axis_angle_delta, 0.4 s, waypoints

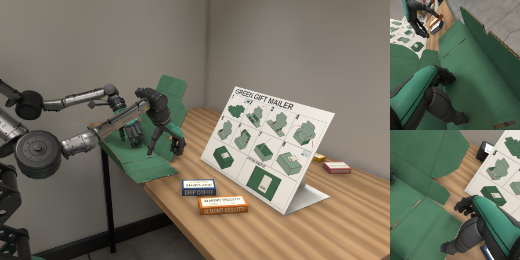R 578 -256 862, -21 25 -95, 97 16 -17, 82, tips 15 -1 124, 21 94 125, 5 97 125, -12 96 121, -27 93 108. L 565 41 797, 12 0 -99, -14 99 -1, 79, tips 14 1 124, 19 -94 126, 4 -92 126, -13 -95 122, -28 -96 107. Base. Camera 158 -1135 1265, 50 80 -32, 85 -53 1

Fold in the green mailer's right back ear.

right position: 5.0 5.5 -5.0; rotation: 0.63 -0.52 -0.58 14.5; gripper: 7.9; thumb: 0.0 0.1 0.0; index: 0.0 0.0 0.0; middle: 0.0 -0.3 0.0; ring: 0.0 0.0 0.0; little: -0.1 0.3 -0.2
left position: -0.1 0.2 -1.6; rotation: -0.17 0.97 -0.19 0.6; gripper: 6.5; thumb: 0.1 -0.9 0.1; index: 0.1 0.3 0.0; middle: 0.0 -0.1 0.0; ring: 0.0 0.0 0.0
base: 0.1 0.0 0.0
